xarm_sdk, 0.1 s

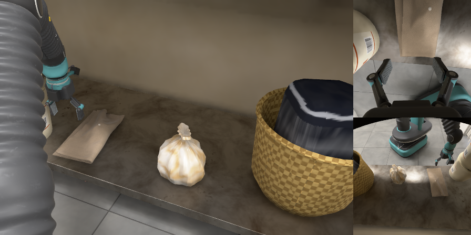R 182 655 303, 6 9 -99, 80 -60 -1, 85. Camera 156 -227 870, 36 74 -57, 91 -41 5
arm.set_servo_cartesian([182.1, 655.1, 302.9, -179.5, -5.8, 52.8])
arm.set_gripper_position(755)

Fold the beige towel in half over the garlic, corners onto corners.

arm.set_servo_cartesian([203.4, 687.0, 293.5, -179.8, -9.8, 52.8])
arm.set_gripper_position(640)
